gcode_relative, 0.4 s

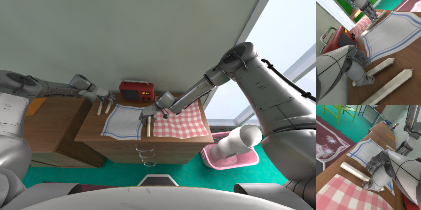R 500 61 899, -4 0 -100, -3 100 0, 40, tips 14 23 134, 25 79 135, 6 79 135, -11 80 131. L 675 388 899, 7 0 -100, 1 100 0, 40, tips 14 -22 134, 25 -79 135, 6 -79 135, -11 -80 131. Base. Head 0 50. Camera 139 -2 1528, 63 0 -78, 0 -100 0

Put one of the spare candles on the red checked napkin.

T1 G91 G1 X-0.1 Y-0.2 Z-9.3 A0.0 B0.0 C0.0 S40.6
T2 G91 G1 X0.0 Y-0.4 Z-9.1 A0.0 B0.0 C0.0 S40.6
